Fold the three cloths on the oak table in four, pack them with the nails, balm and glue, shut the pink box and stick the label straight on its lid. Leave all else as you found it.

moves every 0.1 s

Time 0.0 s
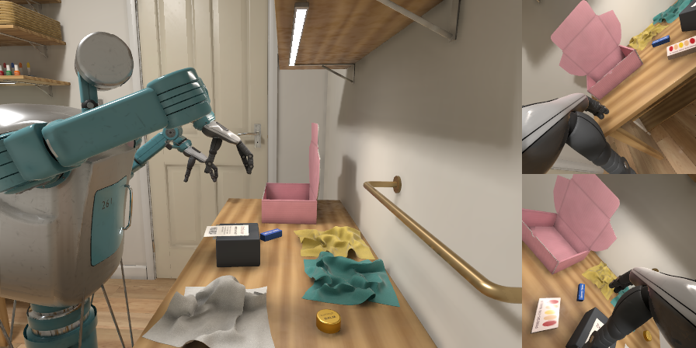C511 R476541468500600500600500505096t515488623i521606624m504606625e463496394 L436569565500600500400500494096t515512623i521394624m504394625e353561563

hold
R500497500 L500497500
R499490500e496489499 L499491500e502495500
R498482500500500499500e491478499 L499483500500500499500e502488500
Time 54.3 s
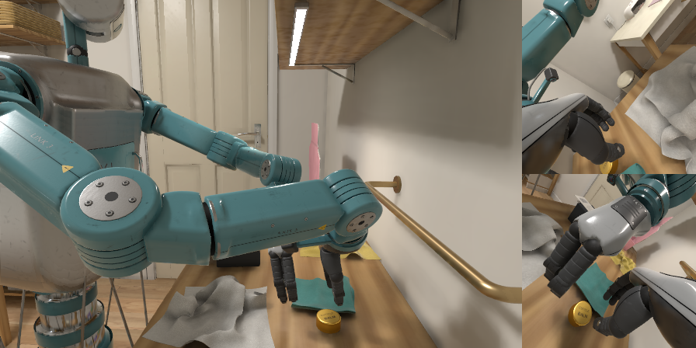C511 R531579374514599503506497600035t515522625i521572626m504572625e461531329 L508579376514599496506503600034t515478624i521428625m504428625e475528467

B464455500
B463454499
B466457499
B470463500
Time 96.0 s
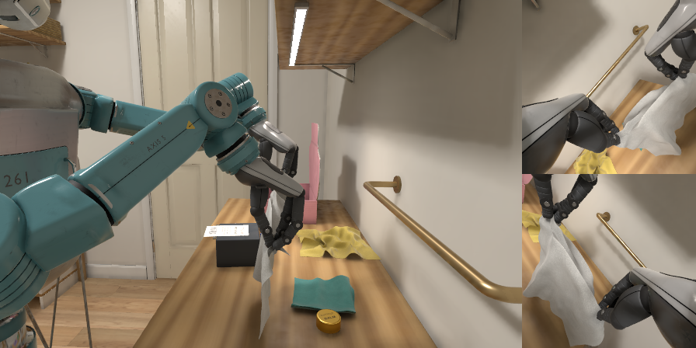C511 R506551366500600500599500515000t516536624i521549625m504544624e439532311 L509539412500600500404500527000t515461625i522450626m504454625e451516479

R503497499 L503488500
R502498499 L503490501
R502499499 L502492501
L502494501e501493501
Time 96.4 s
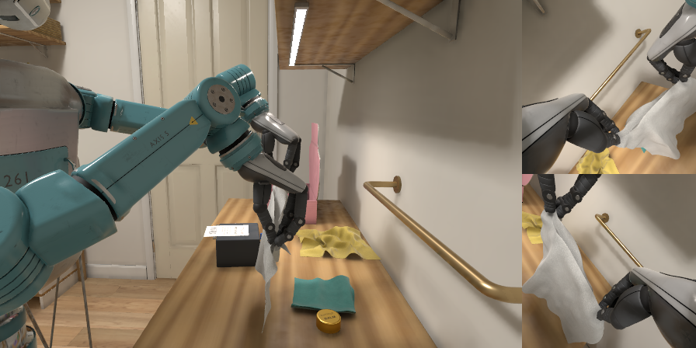C511 R507550366500600501599500515000t516536624i521549625m504544624e439532311 L510535411500600500404500527000t515461625i522450626m504454625e452513477

R501500499
hold
hold
hold
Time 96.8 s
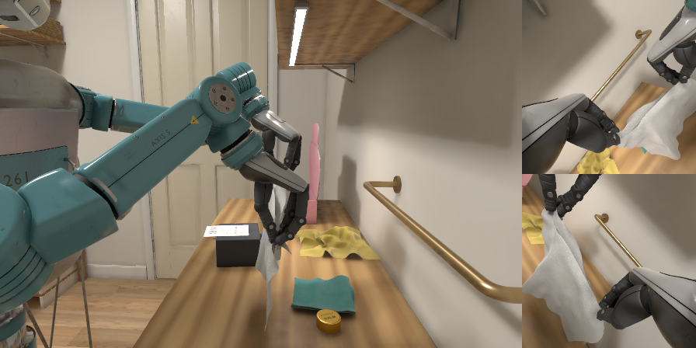C511 R507550366500600501599500515000t516536624i521549625m504544624e439531312 L510534411500600500404500527000t515461625i522450626m504454625e452512478

hold
hold
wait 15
L500501501
R500500499 L500502500
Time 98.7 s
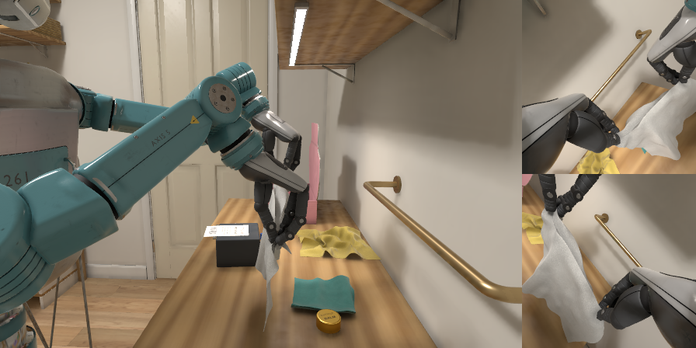C511 R507550366500600501599500515000t516536624i521549625m504544624e439531312 L510534411500600500404500527000t515461625i522450626m504454625e452512478

R500500500 L500502499
R500499500 L500502498
hold
L500501500
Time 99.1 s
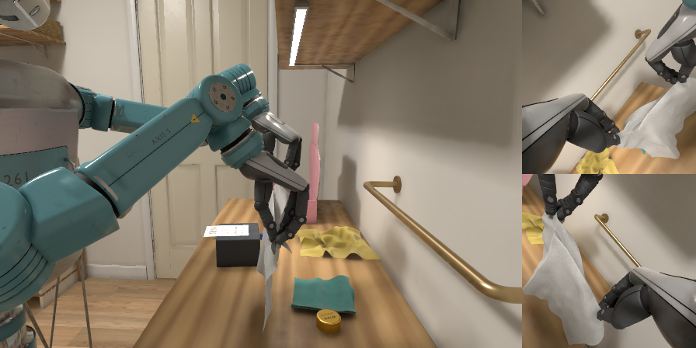C511 R507549366500600500599500515000t516536624i521549625m504544624e440531312 L510535411500600500404500527000t515461625i522450626m504454625e452513477

hold
hold
hold
hold
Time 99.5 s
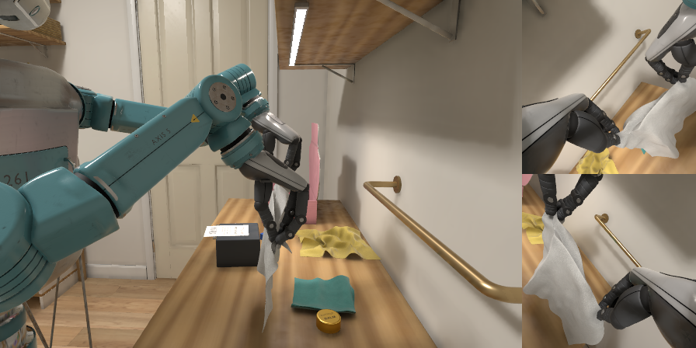C511 R507549366500600500599500515000t516536624i521549625m504544624e440531312 L510535411500600500404500527000t515461625i522450626m504454625e452513477

hold
hold
hold
hold
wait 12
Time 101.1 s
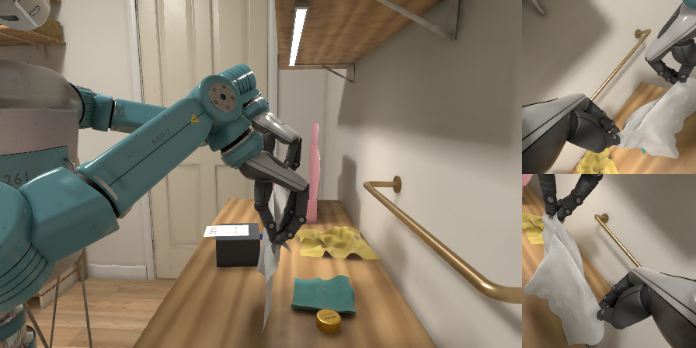C511 R507549366500600500599500515000t516536624i521549625m504544624e440531312 L510535411500600500404500527000t515461625i522450626m504454625e452513477

hold
hold
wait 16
B499500500
B490501501
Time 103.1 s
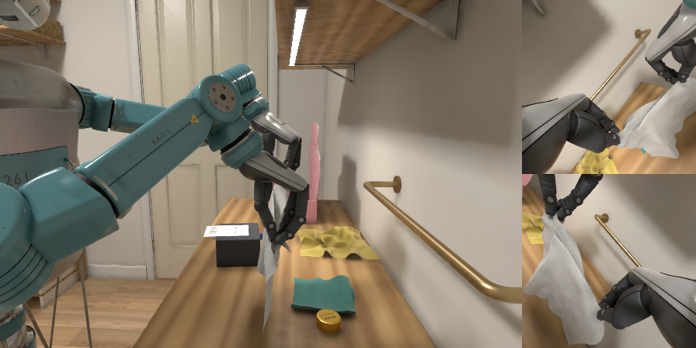C511 R507549366499600500599500515000t516536624i521549625m504544624e439531312 L510536411500600500404500527000t515461625i522450626m504454625e452513477

R499500500 B474501501
B459500502
B451500503
B452500503
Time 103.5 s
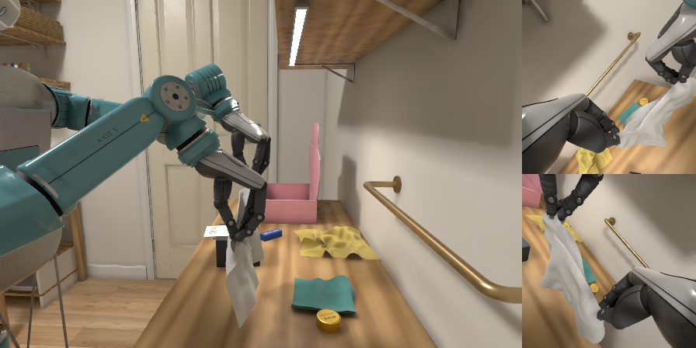C511 R488549368500600500599500515000t516536624i521549625m504544624e424531314 L491535413500600500403500526000t515462625i522450626m504454625e436513479

B461501502
B475501501
hold
hold
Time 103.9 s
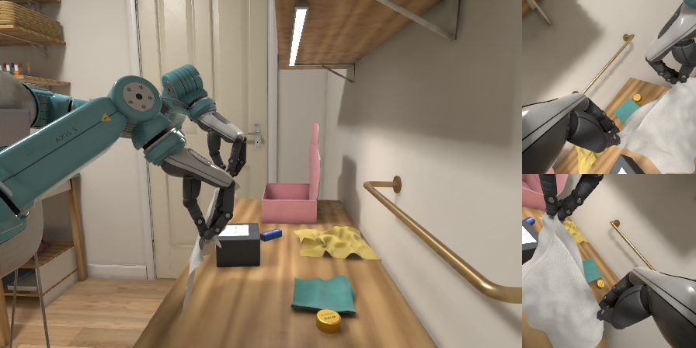C511 R479549370500600500599500516000t516536624i521549625m504544624e412531315 L482535414500600500403500526000t515462625i522450626m504454625e423513480

hold
hold
hold
R500500500
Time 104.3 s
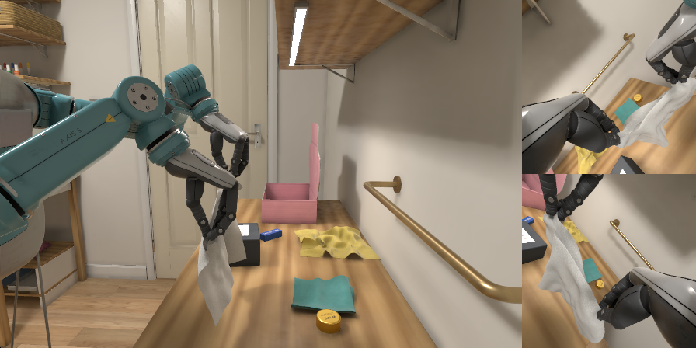C511 R480549370500600500599500516000t516536624i521549625m504544624e413531315 L482535414500600500403500526000t515462625i522450626m504454625e424513480

hold
hold
hold
L500500500
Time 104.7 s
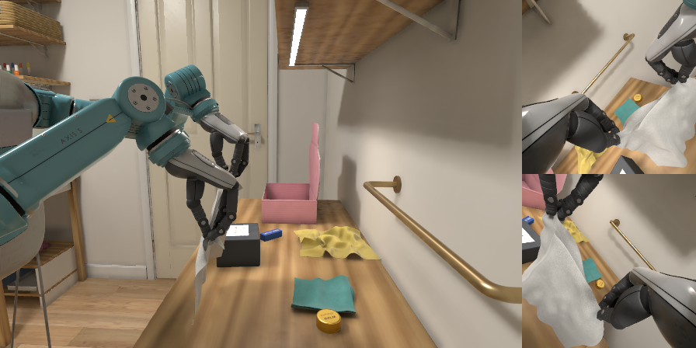C511 R480549370500600500599500516000t516536624i521549625m504544624e413531315 L482535414500600500403500526000t515462625i522450626m504454625e424513480

hold
hold
hold
R496500500 L496500500
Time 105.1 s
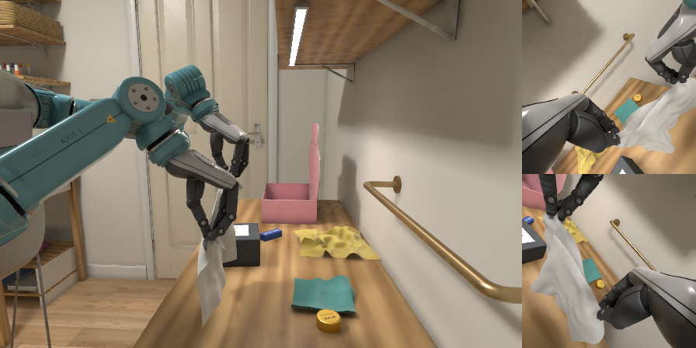C511 R480549370500600500599500516000t516536624i521549625m504544624e413531315 L482535414500600500403500526000t515461625i522450626m504454625e424513480

R491500500500500499500 L491500501500500499500
R486500500 L486500501500500498500
R482501500500500498500 L482500501499500498500
R480501499500500498500 L481501501499500498500
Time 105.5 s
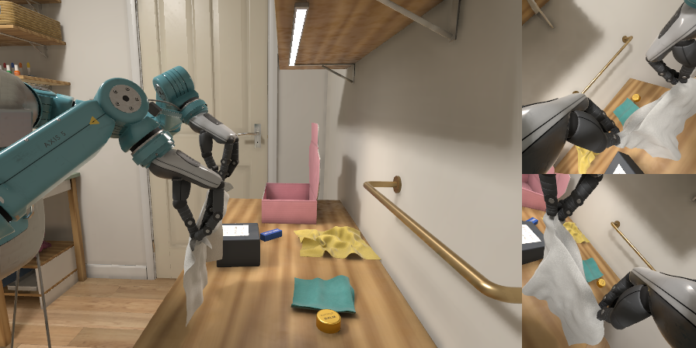C511 R475549370502600501599498516000t516536624i521549625m504544624e411533313 L477535415502600499403503526000t515462625i522450626m504454625e422514483

R480501499500500498500 L481501501
R480500500500500498500 L481501501500500498500
R480501500500500498500 L480502501499501498500
R480501500501500497500 L480503501499501498500
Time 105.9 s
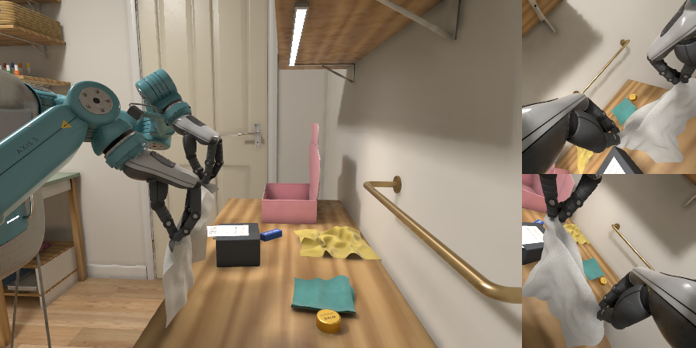C511 R466549370505600501599495516000t516536624i521549625m504544624e408537309 L469536415506600498404506526000t515462625i522450626m504454625e420516487

R480501499501500497500 L480503501500500497500
R480501499500500497500 L480504500500500497500
R480501500500500497500 L481505501499500497500
R481502500500501496500 L482507501499500496500
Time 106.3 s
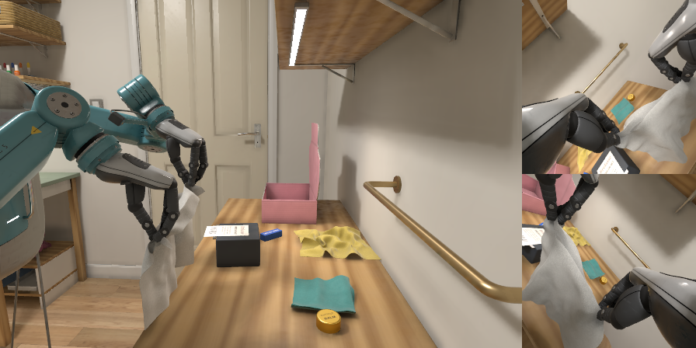C511 R457550370511599502598489515000t516536624i521549625m504544624e404540306 L460538415511599497404512526000t515462625i522450626m504454625e418519490

R483503500501501495500 L483510501499501495500
R489506500501500495500 L489514501499501496500
R494510500 L495518500499500497500e492508507
R499513500500500499500 L499520500
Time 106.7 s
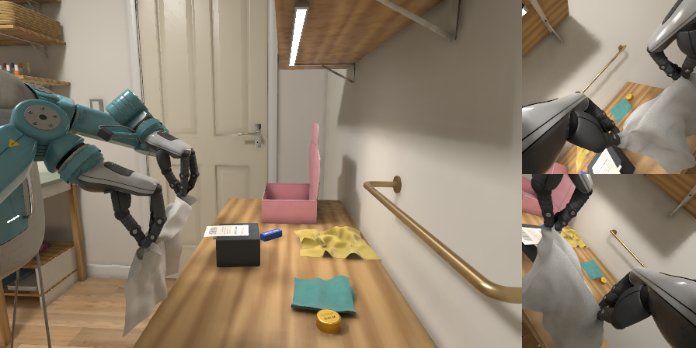C511 R453553369517599503598483514000t516536624i521549625m504544624e400544304 L456544415517598495405518526000t515462625i522450626m504454625e414523493

R501515500500500499500 L501519500
R507514499500500498500 L507516500500501499500
R513512499500500497500 L513512499499501497500
R516511498500500497500 L515511499499500497500
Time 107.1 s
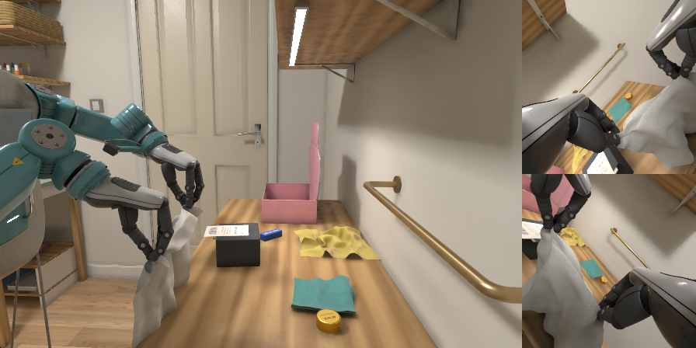C511 R457558369520598503597480514000t516536624i521549625m504544624e397546303 L460551415519598495406520527000t515462625i522450626m504454625e412526494

R515512499501500497500e498501496 L515512499499500497500
R514513499 L514512499499500497500
R514514499500500498500 L514513500
R513514499500500497500 L513514500499500498500
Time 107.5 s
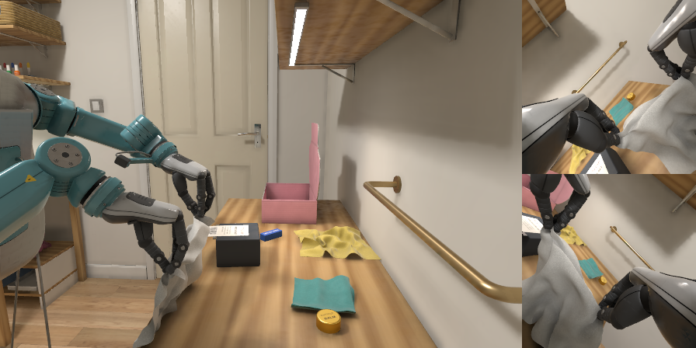C511 R463563369522597503596478514000t516536624i521549625m505543624e397546302 L465555415522597494406523526000t515462625i522450626m504454625e411529494

R513513499 L513514499
R513513499501500498500 L513514499500500498500
R514513499501499498500 L514513500500500497500
R513514499500499498500 L514514500
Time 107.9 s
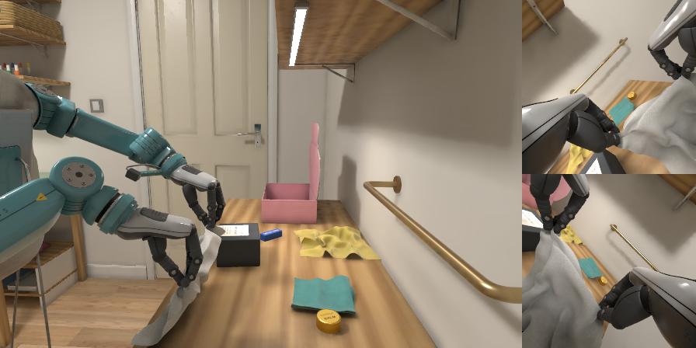C511 R468569369525597504596475514000t516536624i521549625m505543624e396548303 L471561414525597494407526526000t515462625i522450626m504454625e411531492

R513514499500500498500 L514514499499500498500
R513514499500500498500 L514514499499500498500e500503497
R514514499501500498500 L513513499499500498500
R513514499501500498500 L514513500499500498500
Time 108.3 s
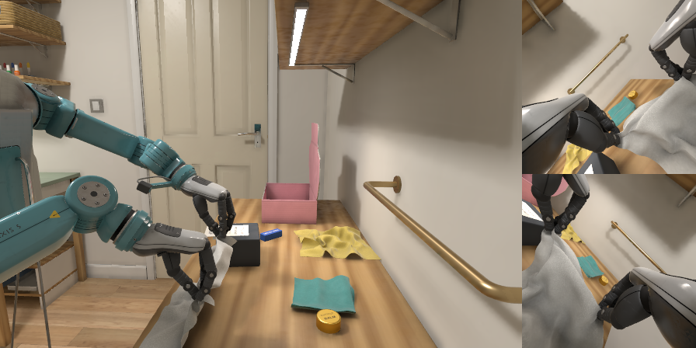C511 R475576368528596504595472514000t516536624i521549625m505543624e395549304 L478568414527596492408528526000t515462625i522450626m504454624e411533491

R513513499500500498500 L513514500499500498500
R513512499500500497500 L513514499500500498500
R513512499 L513514499500500498500
R512513498501500498500 L514513499500500498500
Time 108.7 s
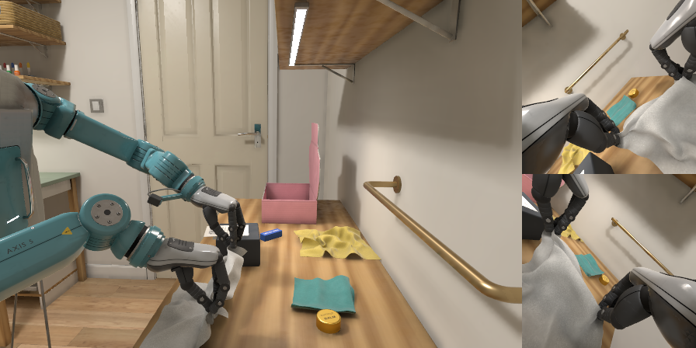C511 R480580368530595504594469514000t516536624i521549625m505543624e395550306 L483573413529595492408530525000t515462625i522450626m504454624e411535488

R512512499500500498500 L514513500499500498500
R511511499500500498500 L514514499499500498500
R510510499500500498500 L514514500499500498500
R509509499501500498500 L513514499500500498500
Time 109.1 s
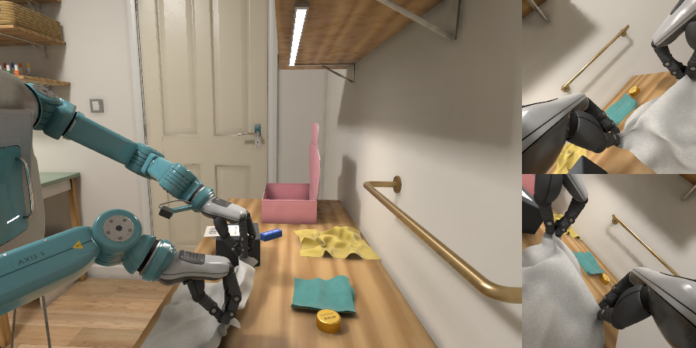C511 R485585367533594505593467514000t516536624i521549625m505543624e396551308 L490579413532594491409533525000t515462625i522450626m504455624e411538485

R509508499501500498500 L513513499500500498500
R508508499 L513514499500500498500
R508508500500500499500 L514514500499500498500
R508507500500500498500 L514514500
